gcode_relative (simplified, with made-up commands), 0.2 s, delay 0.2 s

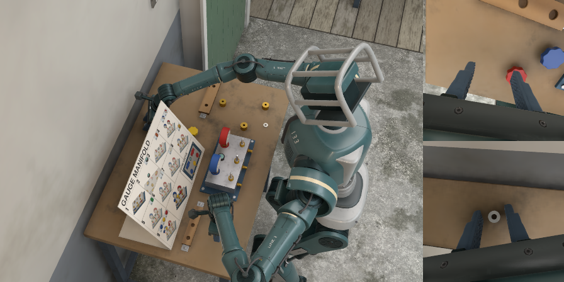R 703 -79 15, 44 16 -88, 32 -95 -1, 34. L 294 285 62, 0 0 -100, 8 -100 0, 56. Base. Camera 80 984 1784, 17 -51 -85, -95 -30 -1

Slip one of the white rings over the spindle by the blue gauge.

T1 G91 G1 X0.0 Y-0.1 Z1.9 A-0.2 B-0.2 C0.0 S0.2
